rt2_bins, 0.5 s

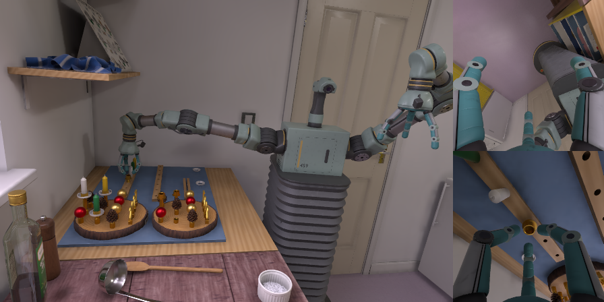R 37 -859 86, 0 -5 -100, 84 55 -3, 34, tips 0 -25 146, 22 13 147, -22 12 147. L 421 165 418, 0 0 -100, 0 -100 0, 142, tips 0 82 147, 71 -41 147, -71 -41 147. Base. Camera 1285 -412 568, -96 1 -27, -1 100 8

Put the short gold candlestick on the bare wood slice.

0 128 128 114 128 130 128 194 128 128 128 128 128 128 128 128 128 128 128 128 128 128 128 0 128 128 128 128 128 128 128 128 128 128 128 128
